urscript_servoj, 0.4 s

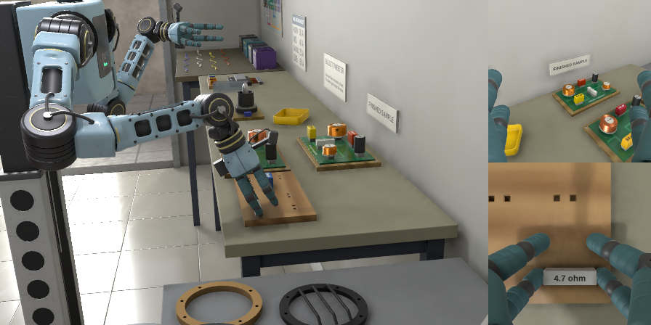R joints -9 60 -1 116 49 -71 114, 462 -376 38, 43 0 -90, 1 -100 0, 30, tips 19 -24 130, 19 22 130, -19 31 131, -19 -31 131. L joints -6 10 55 139 93 -84 54, 392 327 312, 83 -55 -7, -55 -83 -1, 112, tips 19 66 131, 19 -66 131, -19 -66 131, -19 66 131. Torso joints 740. Base. Camera 335 -1461 483, 8 95 -31, 99 -10 -5
servoj([-0.1523, 1.0525, -0.0100, 2.0325, 0.8590, -1.2369, 1.9907]) # right
rq_move(186) # right
set_thumb([0.019, -0.024, 0.130]) # right
set_index([0.019, 0.022, 0.130]) # right
set_middle([-0.019, 0.031, 0.131]) # right
set_ring([-0.019, -0.031, 0.131]) # right
servoj([-0.1124, 0.1788, 0.9664, 2.4325, 1.6250, -1.4576, 0.9341]) # left
rq_move(0) # left
set_thumb([0.019, 0.066, 0.131]) # left
set_index([0.019, -0.066, 0.131]) # left
set_middle([-0.019, -0.066, 0.131]) # left
set_ring([-0.019, 0.066, 0.131]) # left
set_torso([0.740])
set_base([0.000, 0.000, 0.0000])

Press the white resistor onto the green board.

servoj([-0.1513, 1.0592, 0.0004, 2.0408, 0.8692, -1.2481, 1.9931]) # right
rq_move(170) # right
set_thumb([0.019, -0.027, 0.130]) # right
set_index([0.019, 0.027, 0.131]) # right
set_middle([-0.019, 0.026, 0.131]) # right
set_ring([-0.019, -0.026, 0.131]) # right
set_base([0.000, 0.000, 0.0003])
